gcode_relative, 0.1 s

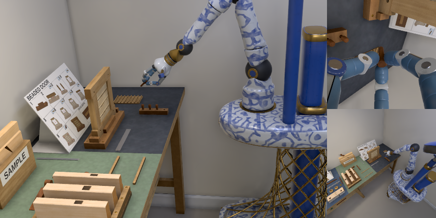R 568 -45 196, 75 -6 -65, 60 -36 72, 9, tips 0 -12 146, 11 6 146, -11 6 146. Base. Camera 121 1714 908, 19 -88 -43, -98 -17 -8

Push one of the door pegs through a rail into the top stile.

G91 G1 X11.1 Y7.6 Z7.8 A4.0 B-4.6 C-2.2 S0.0
